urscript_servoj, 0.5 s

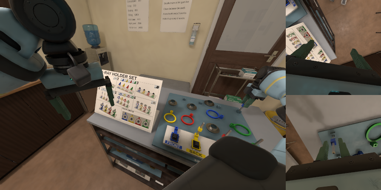R joints 73 81 -32 33 72 -95 -92, 293 -834 950, 0 1 -100, -64 76 1, 30. L joints 123 9 -66 91 101 -115 86, 432 5 1161, 0 0 -100, 0 100 0, 110. Torso joints 432. Base. Camera 178 -40 1357, 72 -37 -59, -45 -89 0
servoj([1.2822, 1.4126, -0.5522, 0.5822, 1.2489, -1.6659, -1.5982]) # right
rq_move(186) # right
servoj([2.1529, 0.1596, -1.1495, 1.5823, 1.7555, -2.0081, 1.4995]) # left
rq_move(0) # left
set_torso([0.432])
set_base([0.000, 0.000, 0.0000])

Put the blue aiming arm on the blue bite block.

servoj([1.2518, 1.4129, -0.5659, 0.5779, 1.2863, -1.6358, -1.5990]) # right
servoj([2.1551, 0.1589, -1.1484, 1.5815, 1.7565, -2.0096, 1.5001]) # left
